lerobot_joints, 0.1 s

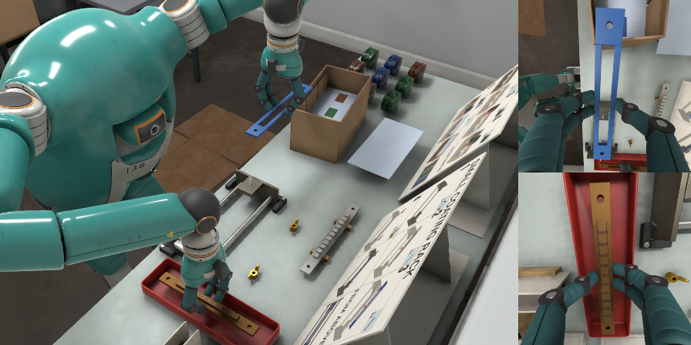R joints 110 73 -87 112 95 -78 -27, 475 -211 40, 0 -2 -100, 1 100 -2, 16, tips 0 -16 145, 12 16 147, -12 17 146. L joints 122 81 -71 128 -65 94 74, 375 191 193, 0 0 -100, 100 -2 0, 24, tips 0 21 145, 12 -20 147, -12 -20 146. Torso joints 404. Base. Camera 867 -608 858, -42 61 -68, 83 56 -1
{"right_j1.pos": 109.7, "right_j2.pos": 72.6, "right_j3.pos": -86.9, "right_j4.pos": 111.9, "right_j5.pos": 95.3, "right_j6.pos": -78.0, "right_j7.pos": -26.7, "right_grip.pos": 12, "right_thumb_x.pos": 0.0, "right_thumb_y.pos": -16.2, "right_thumb_z.pos": 144.9, "right_index_x.pos": 11.5, "right_index_y.pos": 16.5, "right_index_z.pos": 146.8, "right_middle_x.pos": -11.5, "right_middle_y.pos": 16.5, "right_middle_z.pos": 146.4, "left_j1.pos": 122.3, "left_j2.pos": 81.3, "left_j3.pos": -71.0, "left_j4.pos": 127.7, "left_j5.pos": -65.0, "left_j6.pos": 93.6, "left_j7.pos": 74.4, "left_grip.pos": 19, "left_thumb_x.pos": 0.0, "left_thumb_y.pos": 21.3, "left_thumb_z.pos": 145.3, "left_index_x.pos": 11.5, "left_index_y.pos": -19.7, "left_index_z.pos": 146.9, "left_middle_x.pos": -11.5, "left_middle_y.pos": -19.8, "left_middle_z.pos": 146.4, "t1.pos": 404.2, "forward.pos": 0.0, "left.pos": 0.0, "turn_left.pos": 0.0}

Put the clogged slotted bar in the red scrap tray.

{"right_j1.pos": 108.9, "right_j2.pos": 72.2, "right_j3.pos": -87.5, "right_j4.pos": 111.8, "right_j5.pos": 94.4, "right_j6.pos": -76.9, "right_j7.pos": -26.5, "right_grip.pos": 1, "right_thumb_x.pos": 0.0, "right_thumb_y.pos": 10.6, "right_thumb_z.pos": 130.6, "right_index_x.pos": 11.5, "right_index_y.pos": -7.2, "right_index_z.pos": 136.7, "right_middle_x.pos": -11.5, "right_middle_y.pos": -6.2, "right_middle_z.pos": 136.6, "left_j1.pos": 122.3, "left_j2.pos": 81.3, "left_j3.pos": -71.0, "left_j4.pos": 127.7, "left_j5.pos": -65.0, "left_j6.pos": 93.6, "left_j7.pos": 74.4, "left_grip.pos": 7, "left_thumb_x.pos": 0.0, "left_thumb_y.pos": -1.9, "left_thumb_z.pos": 136.0, "left_index_x.pos": 11.5, "left_index_y.pos": 0.3, "left_index_z.pos": 139.0, "left_middle_x.pos": -11.5, "left_middle_y.pos": -1.8, "left_middle_z.pos": 139.5, "t1.pos": 404.4, "forward.pos": 0.0, "left.pos": 0.1, "turn_left.pos": 0.0}
